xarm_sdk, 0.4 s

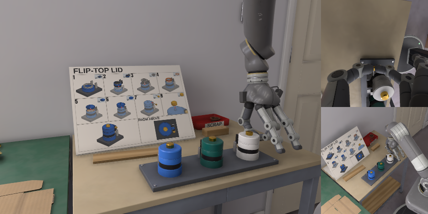R 504 -279 50, -14 2 -99, -98 16 15, 2, tips 0 -15 158, 30 106 170, 0 11 160, -30 105 171. Base. Camera 93 319 303, 84 -50 -22, -51 -86 0
arm.set_servo_cartesian([503.9, -279.0, 49.5, 171.6, -0.1, -99.4])
arm.set_gripper_position(10)
arm.move_thumb(0.0, -14.6, 158.1)
arm.move_index(30.3, 106.1, 170.3)
arm.move_middle(0.0, 10.6, 160.3)
arm.move_ring(-30.3, 105.3, 171.0)
base.move(0.0, 0.0, 0.0)

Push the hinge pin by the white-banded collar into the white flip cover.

arm.set_servo_cartesian([506.6, -297.4, 75.7, 154.9, -0.2, -99.3])
arm.set_gripper_position(0)
arm.move_thumb(0.0, -12.1, 156.6)
arm.move_index(30.3, 106.2, 170.2)
arm.move_middle(0.0, 5.8, 157.6)
arm.move_ring(-30.3, 105.2, 171.1)
base.move(0.2, 0.0, 0.0)
